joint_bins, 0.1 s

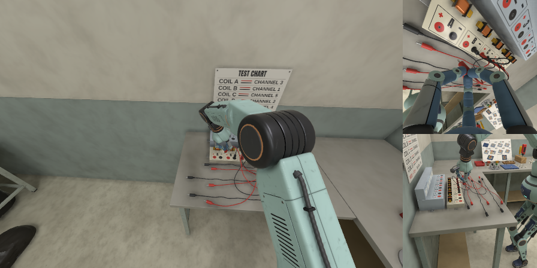R joints -20 38 74 -29 70 116, 568 103 153, 6 -42 -91, 10 -90 42, 4, tips 0 -16 147, 7 0 142, -7 0 142. Torso joints 282. Base. Camera 56 215 691, 75 5 -66, 6 -100 0

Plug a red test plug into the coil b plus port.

125 139 120 111 136 133 8 128 128 128 128 128 128 128 128 128 128 128 128 128
